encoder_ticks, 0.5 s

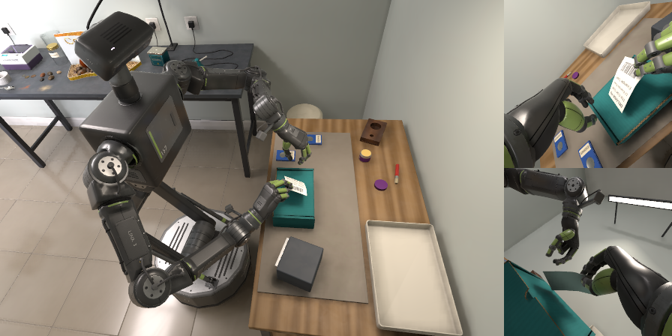R joints 48 44 -85 102 -113 -34 157, 487 -2 953, 63 70 -34, 8 38 92, 0, tips 16 41 123, 24 53 124, 7 52 124, -10 43 56, -22 41 51. L joints 60 41 -62 118 40 -88 60, 487 132 950, 1 -1 -100, -100 9 -1, 21, tips 15 -29 124, 24 -65 126, 6 -65 125, -10 -40 66, -22 -39 60. Torso joints 424. Base. Camera 607 -579 1764, -24 60 -76, 96 27 -9
2592,2546,1085,3208,757,1664,3836,0,16,41,123,24,53,124,7,52,124,-10,43,56,-22,41,51,2733,2518,1345,3395,2507,1051,2729,21,15,-29,124,24,-65,126,6,-65,125,-10,-40,66,-22,-39,60,424,0,0,2048

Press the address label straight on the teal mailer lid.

2597,2525,1033,3148,699,1642,3866,0,15,48,121,22,49,123,6,49,123,-10,43,56,-21,41,51,2704,2446,1304,3351,2435,1062,2756,21,15,-29,124,24,-65,125,6,-65,125,-10,-40,66,-22,-39,60,424,0,0,2048
